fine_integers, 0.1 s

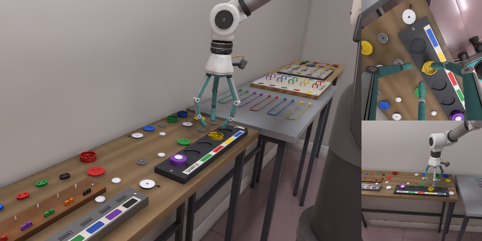R 401 -422 56, 1 0 -100, -52 85 -1, 49, tips 0 -31 199, 27 16 199, -26 15 200. Base. Camera 21 338 374, 51 -78 -35, -82 -56 6
40114,-42178,5621,-8534,30148,-86,4875,0,-3069,19893,2678,1570,19944,-2645,1536,19951,0,0,0

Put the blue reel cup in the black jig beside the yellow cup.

45262,-45157,6164,-8489,29992,-133,4950,0,-3174,19892,2741,1639,19958,-2630,1516,19914,-4,20,0
